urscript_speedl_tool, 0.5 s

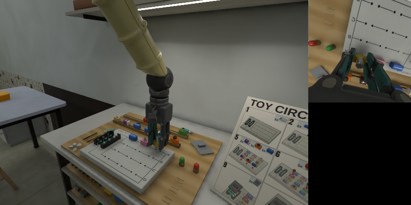R 19 338 503, 0 100 -1, -82 0 57, 33. Camera 1213, 0 35 94, 100 -1 0

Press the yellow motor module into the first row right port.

speedl(in_tool([0.002, -0.003, -0.001, 0.00, 0.00, 0.00]), a=5)
rq_move(200)
